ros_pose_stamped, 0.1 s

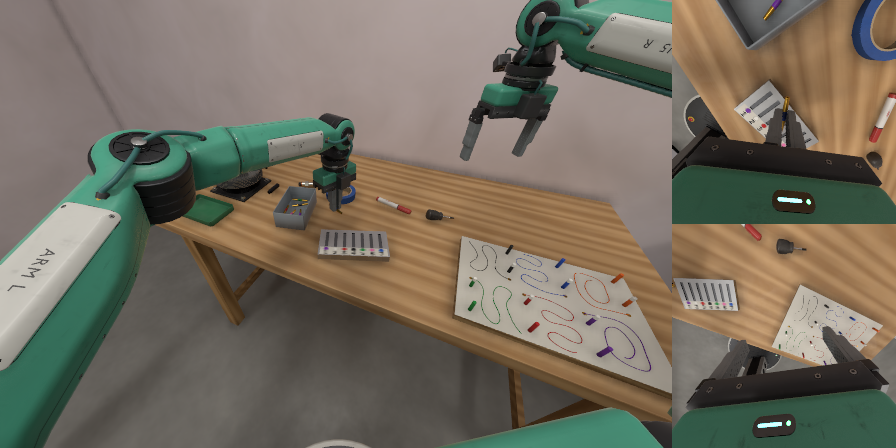R 558 -411 309, 0 0 -100, 0 -100 0, 110. L 694 -104 111, 0 -1 -100, 50 -87 0, 7. Camera 139 -16 519, 75 -12 -65, -16 -99 0
right_pose: {position: {x: 0.5583, y: -0.4114, z: 0.3093}, orientation: {x: -1.000, y: 0.000, z: 0.001, w: 0.001}}
right_gripper: {position: 0.1100}
left_pose: {position: {x: 0.6943, y: -0.1036, z: 0.1110}, orientation: {x: 0.966, y: 0.260, z: -0.001, w: 0.002}}
left_gripper: {position: 0.0069}

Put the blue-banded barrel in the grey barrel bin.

right_pose: {position: {x: 0.5584, y: -0.4112, z: 0.3094}, orientation: {x: -1.000, y: 0.000, z: 0.000, w: 0.001}}
left_pose: {position: {x: 0.7132, y: -0.0710, z: 0.1139}, orientation: {x: 0.939, y: 0.343, z: -0.002, w: 0.002}}
left_gripper: {position: 0.0000}
